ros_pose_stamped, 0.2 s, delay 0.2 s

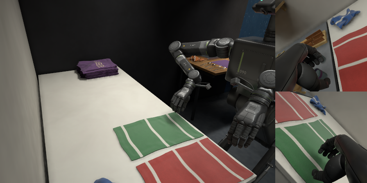R 335 -186 870, 24 8 -97, 92 30 25, 44, tips 15 17 124, 21 76 125, 4 77 126, -13 76 122, -28 79 109. L 449 217 1018, 11 3 -99, -97 -24 -11, 44, tips 15 -17 124, 21 -76 125, 4 -76 125, -13 -77 122, -27 -79 109. Base. Camera 996 490 1442, -43 -78 -45, -88 47 2
right_pose: {position: {x: 0.3355, y: -0.1861, z: 0.8704}, orientation: {x: 0.581, y: 0.804, z: 0.104, w: 0.074}}
right_gripper: {position: 0.0439}
right_thumb: {thumb_x: 0.0151, thumb_y: 0.0174, thumb_z: 0.1242}
right_index: {index_x: 0.0209, index_y: 0.0758, index_z: 0.1253}
right_middle: {middle_x: 0.0035, middle_y: 0.0766, middle_z: 0.1256}
right_ring: {ring_x: -0.0125, ring_y: 0.0765, ring_z: 0.1219}
right_little: {little_x: -0.0279, little_y: 0.0787, little_z: 0.1088}
left_pose: {position: {x: 0.4490, y: 0.2168, z: 1.0179}, orientation: {x: -0.786, y: 0.616, z: -0.034, w: 0.043}}
left_gripper: {position: 0.0439}
left_thumb: {thumb_x: 0.0151, thumb_y: -0.0173, thumb_z: 0.1240}
left_index: {index_x: 0.0207, index_y: -0.0764, index_z: 0.1252}
left_middle: {middle_x: 0.0041, middle_y: -0.0761, middle_z: 0.1251}
left_ring: {ring_x: -0.0126, ring_y: -0.0766, ring_z: 0.1218}
left_little: {little_x: -0.0271, little_y: -0.0787, little_z: 0.1090}
base: {forward: 0.0000, left: 0.0000, turn_left: 0.000}

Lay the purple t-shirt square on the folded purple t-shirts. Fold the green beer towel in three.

right_pose: {position: {x: 0.3383, y: -0.1686, z: 0.8713}, orientation: {x: 0.634, y: 0.769, z: 0.065, w: 0.053}}
right_gripper: {position: 0.0441}
right_thumb: {thumb_x: 0.0152, thumb_y: 0.0171, thumb_z: 0.1242}
right_index: {index_x: 0.0208, index_y: 0.0759, index_z: 0.1253}
right_middle: {middle_x: 0.0036, middle_y: 0.0767, middle_z: 0.1256}
right_ring: {ring_x: -0.0125, ring_y: 0.0766, ring_z: 0.1219}
right_little: {little_x: -0.0279, little_y: 0.0789, little_z: 0.1088}
left_pose: {position: {x: 0.4054, y: 0.1843, z: 0.9672}, orientation: {x: -0.753, y: 0.656, z: -0.026, w: 0.029}}
left_gripper: {position: 0.0444}
left_thumb: {thumb_x: 0.0153, thumb_y: -0.0171, thumb_z: 0.1240}
left_index: {index_x: 0.0207, index_y: -0.0765, index_z: 0.1252}
left_middle: {middle_x: 0.0041, middle_y: -0.0767, middle_z: 0.1251}
left_ring: {ring_x: -0.0126, ring_y: -0.0767, ring_z: 0.1218}
left_little: {little_x: -0.0271, little_y: -0.0789, little_z: 0.1090}
